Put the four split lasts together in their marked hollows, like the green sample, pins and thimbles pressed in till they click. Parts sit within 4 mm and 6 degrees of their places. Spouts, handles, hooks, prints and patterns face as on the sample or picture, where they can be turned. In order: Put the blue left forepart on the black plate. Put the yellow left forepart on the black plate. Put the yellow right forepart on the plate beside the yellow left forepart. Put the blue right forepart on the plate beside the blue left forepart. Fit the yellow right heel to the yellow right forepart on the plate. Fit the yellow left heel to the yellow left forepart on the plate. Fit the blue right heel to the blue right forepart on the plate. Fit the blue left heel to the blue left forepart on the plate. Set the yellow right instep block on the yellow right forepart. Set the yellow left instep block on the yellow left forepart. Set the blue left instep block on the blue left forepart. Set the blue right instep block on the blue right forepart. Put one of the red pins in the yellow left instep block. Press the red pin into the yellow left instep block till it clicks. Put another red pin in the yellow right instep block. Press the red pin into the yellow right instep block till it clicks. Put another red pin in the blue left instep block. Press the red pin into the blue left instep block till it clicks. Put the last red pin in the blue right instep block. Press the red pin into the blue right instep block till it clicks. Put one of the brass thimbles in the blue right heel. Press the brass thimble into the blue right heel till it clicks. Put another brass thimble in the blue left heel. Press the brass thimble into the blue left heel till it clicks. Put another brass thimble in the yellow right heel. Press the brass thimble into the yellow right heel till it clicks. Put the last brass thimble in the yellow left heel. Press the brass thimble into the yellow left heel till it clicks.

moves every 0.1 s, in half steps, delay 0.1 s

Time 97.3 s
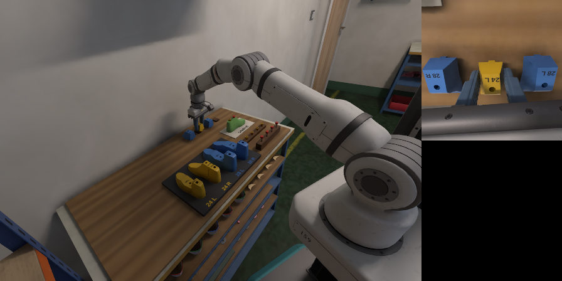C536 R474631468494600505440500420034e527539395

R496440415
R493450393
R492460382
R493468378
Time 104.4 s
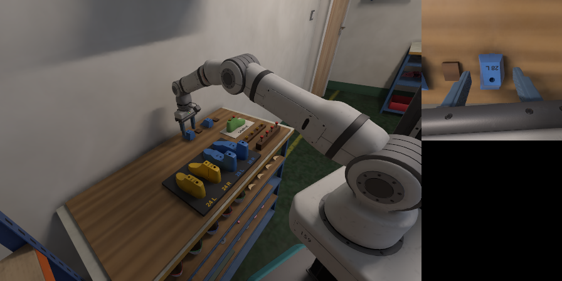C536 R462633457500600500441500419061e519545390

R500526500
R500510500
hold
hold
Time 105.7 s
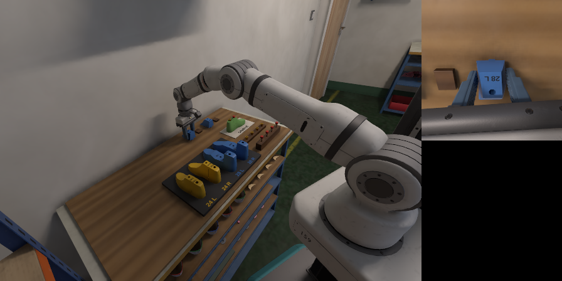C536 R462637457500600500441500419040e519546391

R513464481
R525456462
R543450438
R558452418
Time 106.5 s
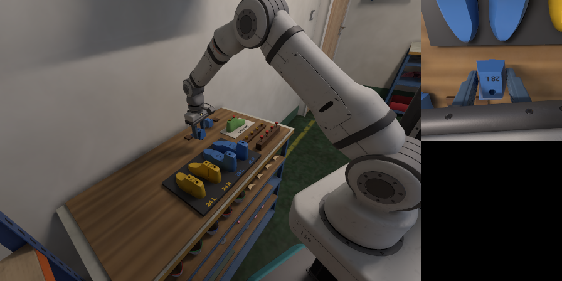C536 R482620428500600501441501419040e531505373

R567480404
R559486414
R548496431
R536502447
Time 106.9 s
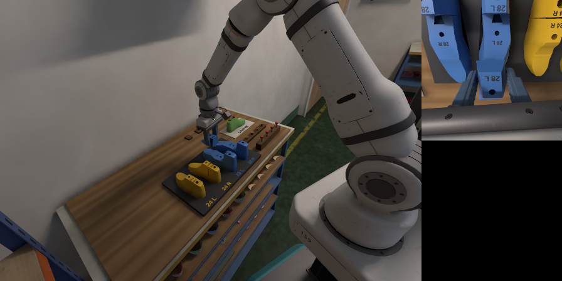C536 R495617410500600501441500419040e539492363

R523510468
R512512483
hold
hold
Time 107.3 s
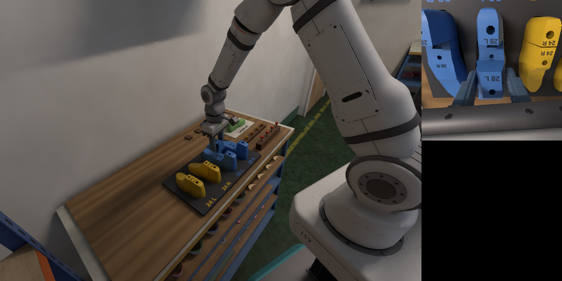C536 R498620405500600500441500419040e540491361

R500500500
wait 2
R506502496
R511508491
R517516487
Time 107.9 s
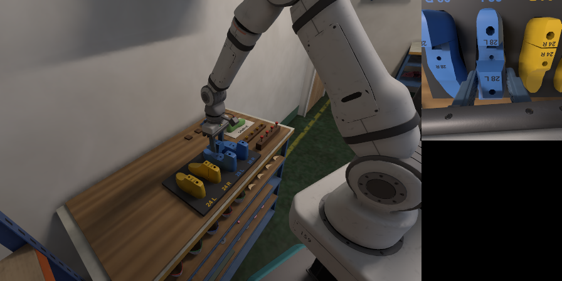C536 R499620404500600500441500419040e540491361

R517520487
R514522488
R509522492
R503516497
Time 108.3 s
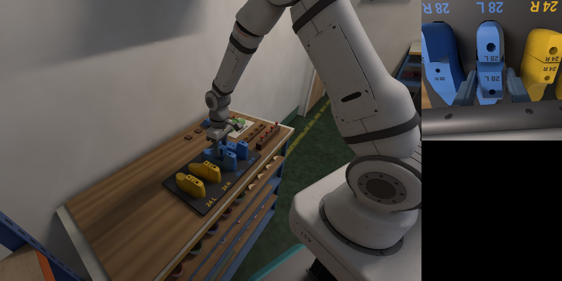C536 R502625402500600500441500419040e539492362

R500510500
R500508500
R501508498
R500508500
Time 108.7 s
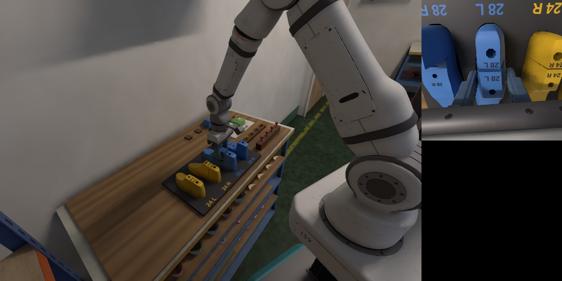C536 R503627402500600500441500419040e538493363

R500508500
hold
hold
hold
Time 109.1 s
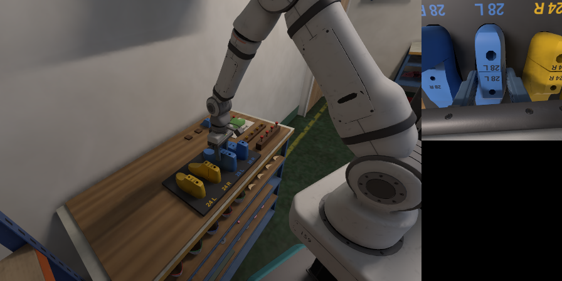C536 R503628402500600500441500419040e538493364

R500500500500500500520
hold
hold
R500498500
R500488500
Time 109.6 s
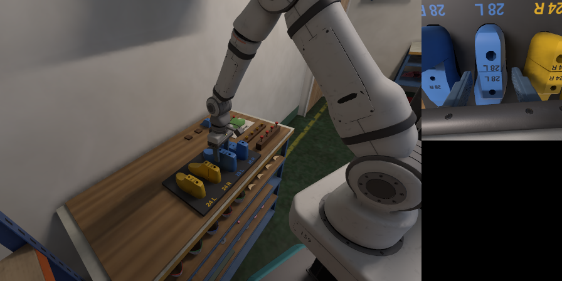C536 R503628402500600500441500419060e538493364

R500478500
R500462500
R499452504
R495452522500502500500
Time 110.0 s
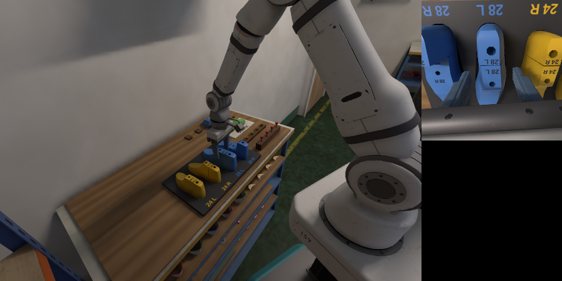C536 R502621402500600500441500419060e541490360

R491462546501504503500
R485474579503504503500
R482484601503504505500
R479492615504506506500
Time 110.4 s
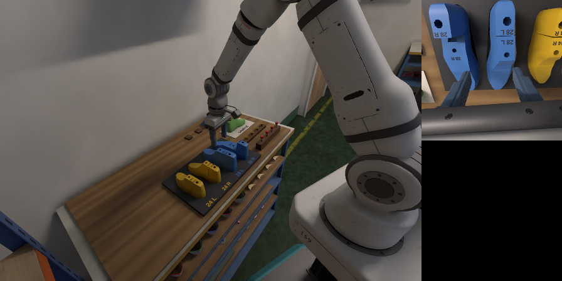C536 R500615417498600502439500421060e543492365

R478498619504506506500
R478502619504506506500
R477506621506506506500
R477512621506506506500
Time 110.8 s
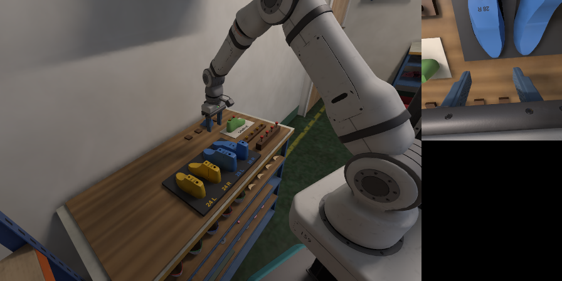C536 R495615443494600505435500424060e540502378

R476514618507506504500
R479518617507506504500
R477522615506506506500
R481526603504504506500
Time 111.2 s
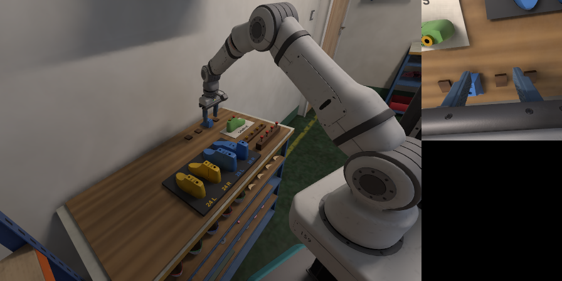C536 R490618468490599509432500427060e538520391

R484528589505504504500
R487528567505504504500
R490528549
R493524529
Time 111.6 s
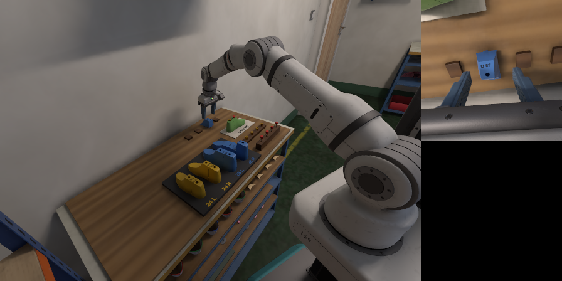C536 R487624483488599511430500429060e536537400

R496518513502502501500
R499508504
R500502500
hold
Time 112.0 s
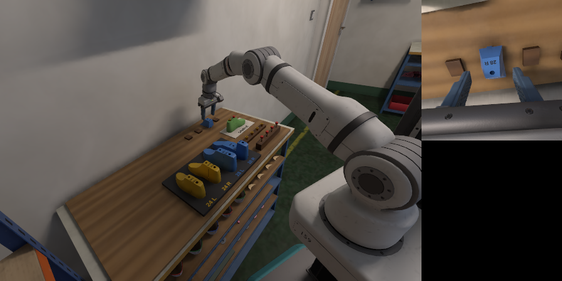C536 R486626485488599512429500429060e536541401

hold
R499512497
R499526497
R501540498
R500546500
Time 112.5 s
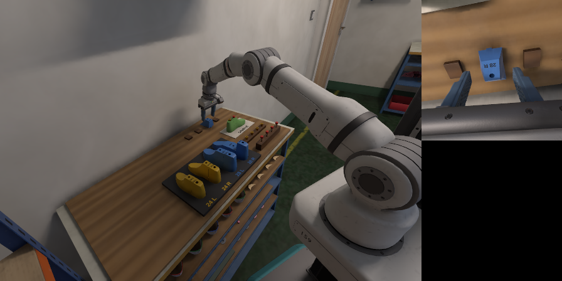C536 R486630485488599512429500429060e535543401

R500538500
R500526500
R500510500
hold
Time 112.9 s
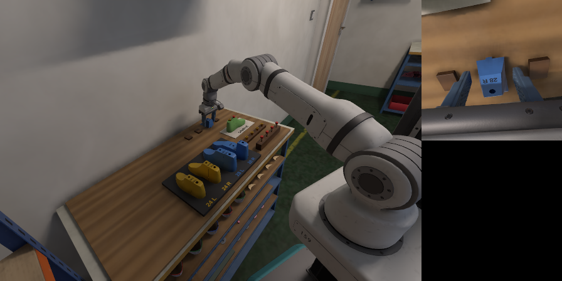C536 R486637485488599512429500429060e535547402

R500500500
hold
R500500500500500500464
hold
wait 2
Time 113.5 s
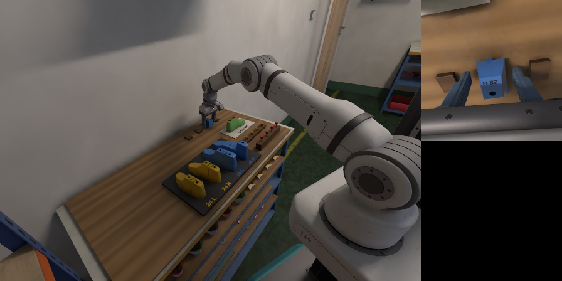C536 R486638485488599512429500429054e535547402

hold
hold
R500498500
R500488500
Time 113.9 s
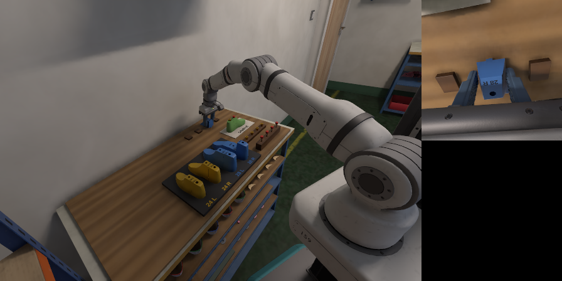C536 R486638485488599512429500429040e535547402

R501476496
R507466484
R513458466
R524454440
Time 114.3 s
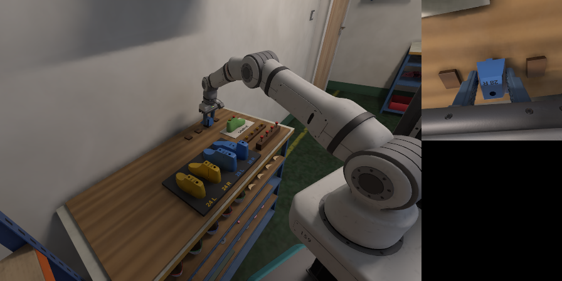C536 R487632483488599512429500429040e536537400

R535454419
R542458404
R544462397
R545468393
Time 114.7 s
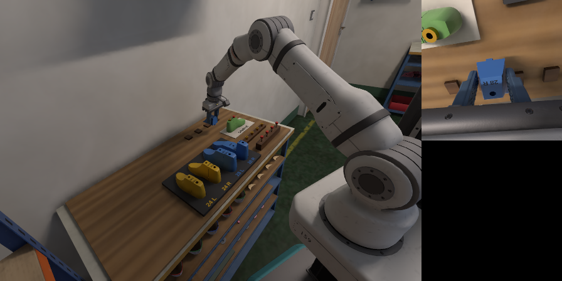C536 R495623465488598513429500429040e541513388

R547472393
R547476393
R544480397
R539486405
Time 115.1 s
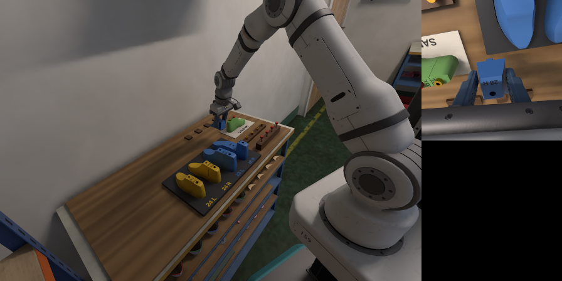C536 R505618442488598512430500429040e547496375

R535492417
R528500433
R522508451
R514512471
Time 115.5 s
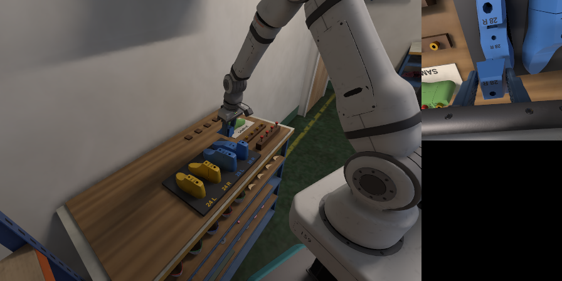C536 R512617425488599512430500429040e551489367

R507512485
R502508494
hold
hold
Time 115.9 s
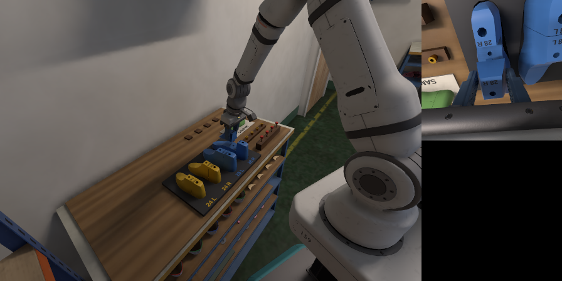C536 R513619422488599512430500429040e551489367

hold
R506502496
R511508491
R515514486
R517520487
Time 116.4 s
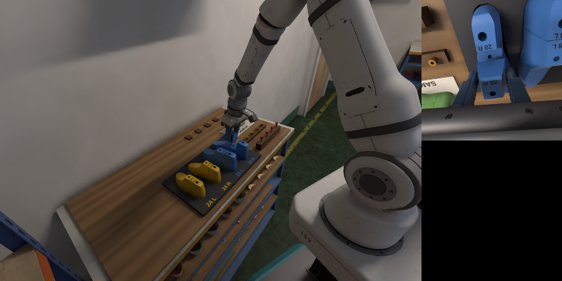C536 R515621421488599512430500429040e551489367

R514524488
R509522492
R503516497
R501510498
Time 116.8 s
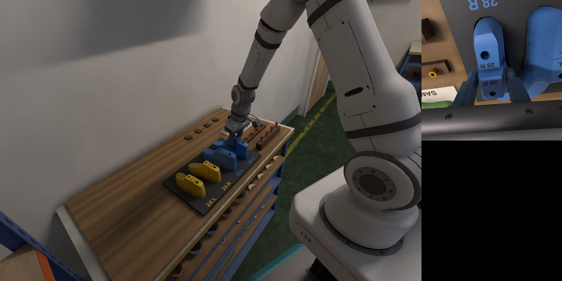C536 R517625419488599512430500429040e551491369

R500508500
R500508500
R500508500
R500508500
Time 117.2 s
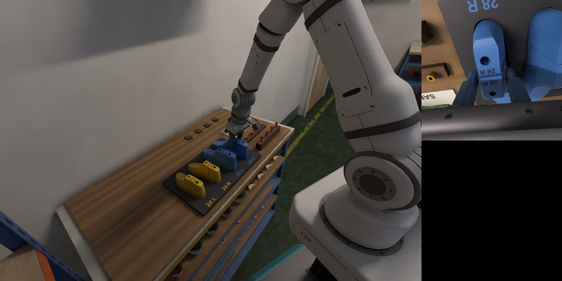C536 R518627419488599512430500429040e550492370

hold
hold
R500500500500500500511
hold
